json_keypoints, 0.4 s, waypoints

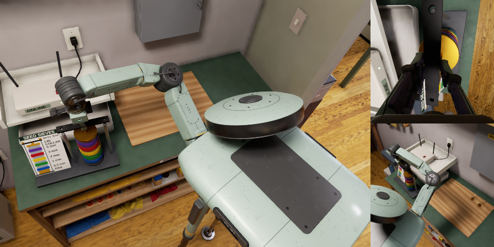R 620 296 1096, 23 -8 -97, -92 31 -24, 26. Base. Camera -50 462 1975, 40 -44 -80, -64 -76 11
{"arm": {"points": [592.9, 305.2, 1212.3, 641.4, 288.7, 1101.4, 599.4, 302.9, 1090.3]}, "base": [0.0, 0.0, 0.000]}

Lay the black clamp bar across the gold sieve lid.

{"arm": {"points": [593.9, 304.8, 1187.7, 637.3, 289.6, 1075.5, 604.9, 301.0, 1067.0]}, "base": [-0.5, 0.3, 0.000]}
